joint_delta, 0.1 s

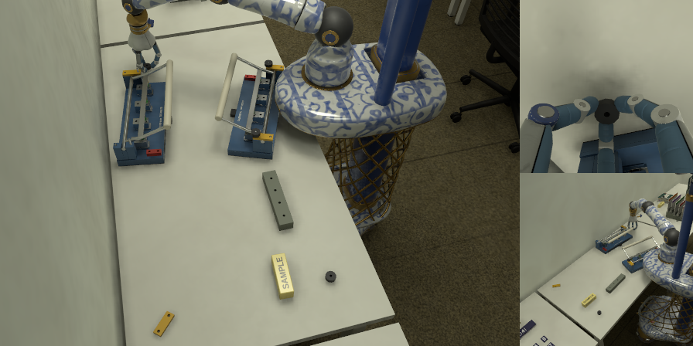R joints 28 71 -9 46 10 62 -159, 606 -336 43, 2 -1 -100, -55 83 -2, 21, tips 0 -18 146, 16 9 146, -17 9 146. Torso joints 573. Base. Camera 549 1096 1158, -15 -60 -78, -97 24 0

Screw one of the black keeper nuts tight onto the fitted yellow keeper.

R498478504508499515493486t500510496i487491493m514493493
